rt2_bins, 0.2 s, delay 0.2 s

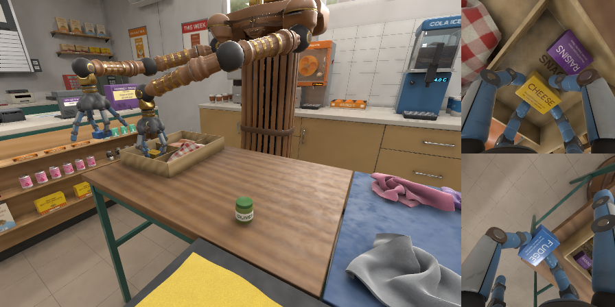R 783 -451 148, -3 0 -100, -6 100 0, 40, tips 0 -30 179, 128 0 172, 0 30 178, -121 0 176. L 653 -244 38, 0 0 -100, 100 6 0, 57, tips 0 40 177, 45 0 178, 0 -36 176, -45 0 178. Base. Camera 1230 616 391, -77 -53 -36, -57 82 -2

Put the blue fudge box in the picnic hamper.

0 128 128 128 128 128 128 222 128 128 128 128 128 128 128 128 128 128 128 128 128 128 127 128 128 128 177 128 130 128 130 128 129 128 126 128 126 128 129 128 128 128
